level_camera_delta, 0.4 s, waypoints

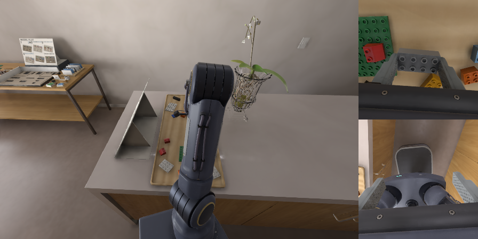R 404 232 -63, 0 100 0, 24 0 -97, 110. L 72 610 514, 0 100 0, 18 0 98, 62. Base. Head 76 44. Camera 678, 0 70 72, 100 0 0

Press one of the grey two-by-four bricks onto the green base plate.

R500500500500500500500 L466496419500488500491 B500500500
